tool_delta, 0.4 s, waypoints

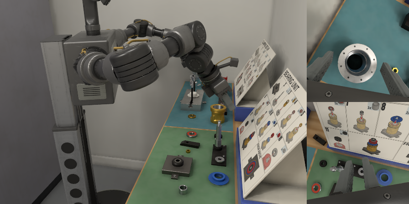R 247 364 848, 53 84 10, 19 0 -98, 19. L 264 516 1763, 48 87 0, 0 0 -100, 92. Base. Camera 608, -1 37 93, 100 4 0

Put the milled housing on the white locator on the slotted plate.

R500501500500500500500 L496500516501501499496 B500500501
